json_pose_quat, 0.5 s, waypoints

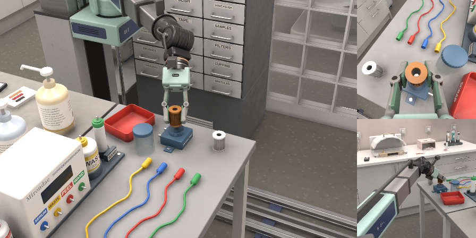R 665 -623 86, 31 -74 -60, -92 -39 0, 32. Camera 1161 -1504 812, -39 71 -59, 89 46 -4
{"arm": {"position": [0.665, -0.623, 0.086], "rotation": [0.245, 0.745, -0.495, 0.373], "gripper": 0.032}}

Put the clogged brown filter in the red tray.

{"arm": {"position": [0.583, -0.624, 0.132], "rotation": [0.247, 0.744, -0.498, 0.372], "gripper": 0.000}}
